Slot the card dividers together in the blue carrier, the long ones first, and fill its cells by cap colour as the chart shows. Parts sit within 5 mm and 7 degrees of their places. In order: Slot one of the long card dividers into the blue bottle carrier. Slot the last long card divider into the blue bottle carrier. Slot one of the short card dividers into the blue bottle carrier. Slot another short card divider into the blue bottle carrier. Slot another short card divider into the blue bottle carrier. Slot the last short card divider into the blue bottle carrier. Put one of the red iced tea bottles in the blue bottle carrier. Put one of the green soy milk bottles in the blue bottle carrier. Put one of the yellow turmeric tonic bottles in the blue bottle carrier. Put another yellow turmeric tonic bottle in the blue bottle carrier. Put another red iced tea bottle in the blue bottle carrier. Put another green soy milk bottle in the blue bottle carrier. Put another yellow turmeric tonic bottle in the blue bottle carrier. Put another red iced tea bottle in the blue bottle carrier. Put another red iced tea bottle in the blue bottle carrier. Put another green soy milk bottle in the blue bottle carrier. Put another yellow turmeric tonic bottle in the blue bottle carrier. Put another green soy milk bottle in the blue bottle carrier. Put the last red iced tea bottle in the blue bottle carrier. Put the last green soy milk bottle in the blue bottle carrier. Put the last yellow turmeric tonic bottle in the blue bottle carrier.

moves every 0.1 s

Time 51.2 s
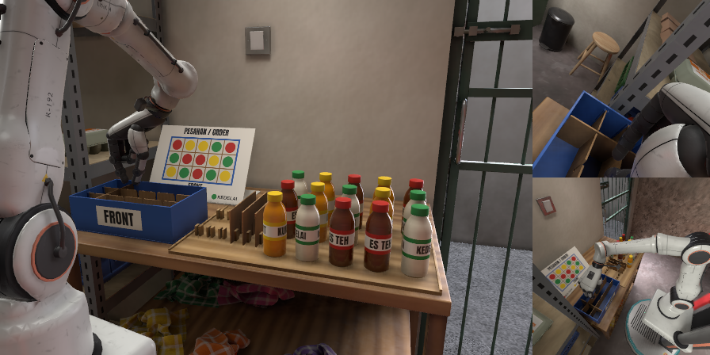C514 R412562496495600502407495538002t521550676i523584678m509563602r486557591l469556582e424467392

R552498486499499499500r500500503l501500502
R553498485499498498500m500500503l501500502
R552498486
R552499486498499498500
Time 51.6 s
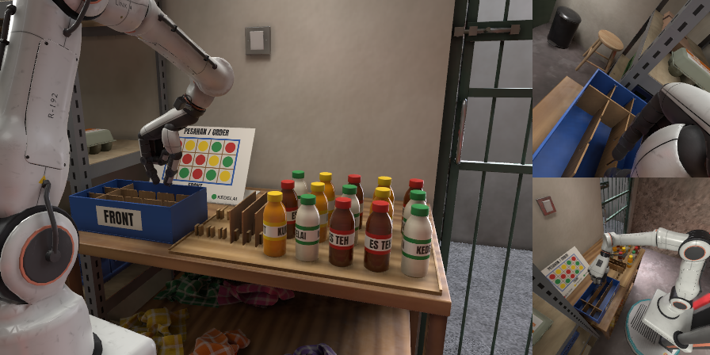C514 R434561490496600502407496536002t521550677i523584678m509562605r486557594l470556584e430468392

R552500486498498498500
R552501486
R552503486499499498500
R553504486499499498500
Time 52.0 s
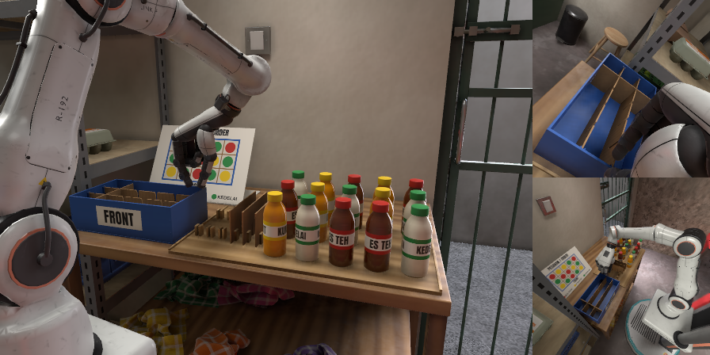C514 R457562484498600501406497534002t521550677i523584678m509562606r486557594l470556585e437470394

R552504486499499498500
R550505486499498498500
R546504487
R536503490
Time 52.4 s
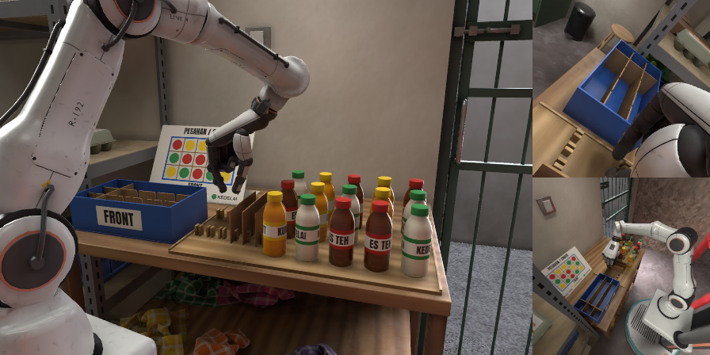C514 R478564479499600501405499532002t521550677i523584678m509562606r486557594l470556585e446474397

R523502493499500498500
R510501496
R503500498
hold
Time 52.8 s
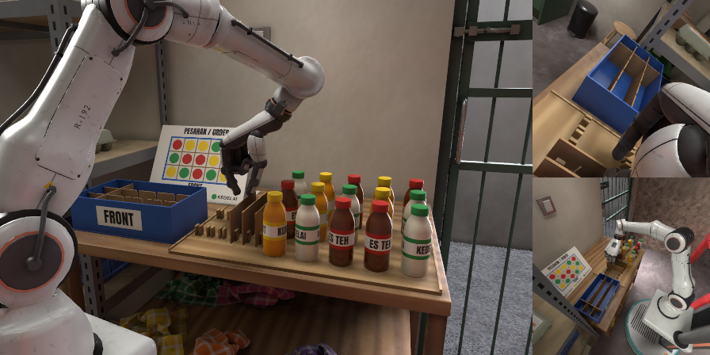C514 R485565477500600500405500532002t521550677i523584678m509562606r486557594l470556585e449475398

hold
hold
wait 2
R499500500
hold
